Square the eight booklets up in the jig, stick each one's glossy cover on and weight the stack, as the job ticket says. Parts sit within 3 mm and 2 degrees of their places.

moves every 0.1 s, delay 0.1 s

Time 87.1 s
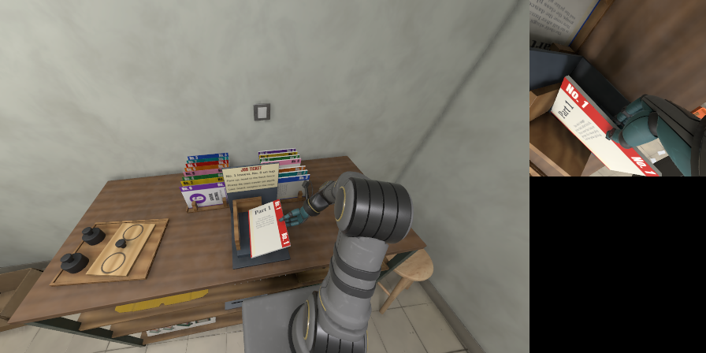C542 R515645346405530489529596503000t513533604i518545605m506546605e539554290

R495515511501500493500
R497519506501500494500
R499522502501500494500t506537476m504489494
R500524500501500494500
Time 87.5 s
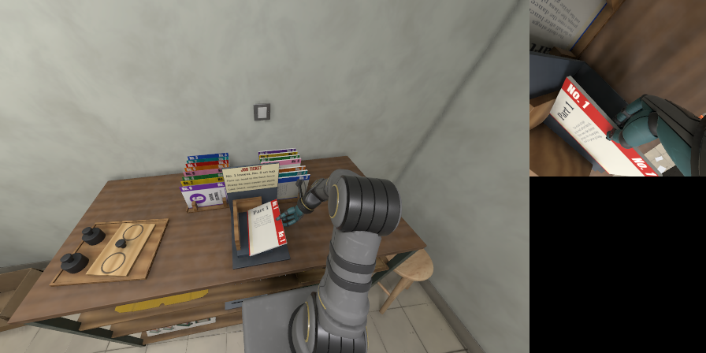C542 R513649350408537489537593504000t512532604i518545605m501545605e538555293

R500524500500500494500
R500524500500500495500m497486492
R500523500500500495500
R500521500501500495500t504535478i497474484m496484491
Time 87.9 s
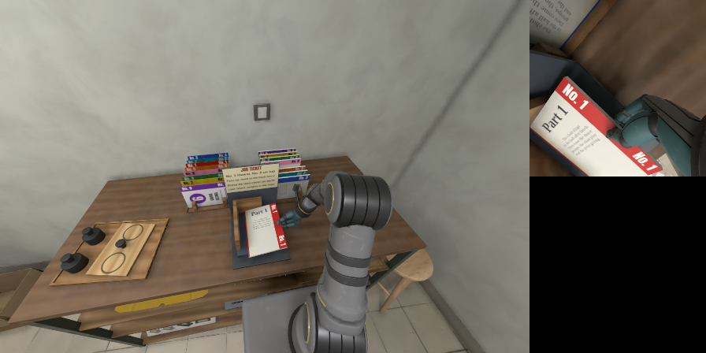C542 R513657350410543489542590505000t514534604i518546605m508547605e537557297

R500515500
hold
hold
Ri497472483m499483490
